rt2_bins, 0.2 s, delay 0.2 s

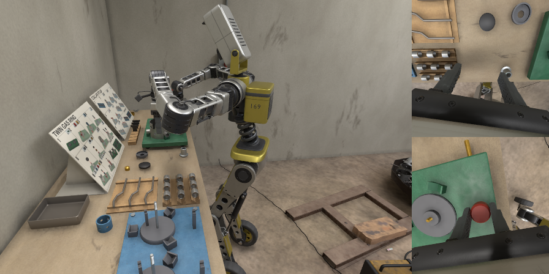R 470 -186 81, 10 -18 -98, -87 -50 0, 35. L 289 311 205, 0 0 -100, 28 -96 0, 71. Base. Camera -228 1124 571, 33 -86 -40, -93 -36 1

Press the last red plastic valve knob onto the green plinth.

0 128 128 124 128 128 128 197 128 128 128 128 128 128 91 128 128 128
